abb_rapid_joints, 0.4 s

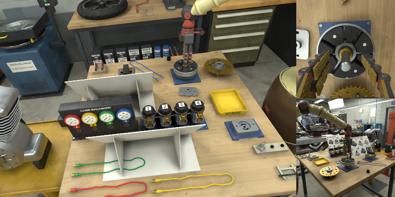R joints 20 27 23 70 0 58 -27, 677 -228 137, 0 0 -100, 13 -99 0, 69. Torso joints 255. Base. Camera 806 825 810, 9 -72 -69, -100 -5 -8
MoveAbsJ [19.6,27.2,23.3,70.5,0.2,58.5,-27.1], vmax, fine, tool0;
g_MoveTo 69.1;
Set_torso [255.0];
Set_base [0.0,0.0,0.0];

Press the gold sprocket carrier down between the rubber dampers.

MoveAbsJ [22.2,17.7,23.3,77.3,-0.1,61.3,-36.4], vmax, fine, tool0;
Set_base [0.0,0.1,0.0];
